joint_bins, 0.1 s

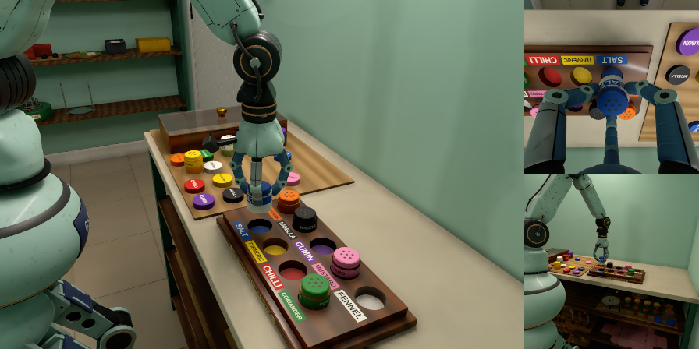R joints 25 24 115 6 34 -90, 390 -183 114, 1 1 -100, 50 87 1, 41, tips 0 -27 145, 26 14 146, -25 14 146. Torso joints 281. Base. Camera 136 -768 494, 36 81 -47, 91 -40 0

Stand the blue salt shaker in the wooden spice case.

128 128 128 128 128 128 47 128 128 128 128 128 128 128 128 128 128 128 128 128
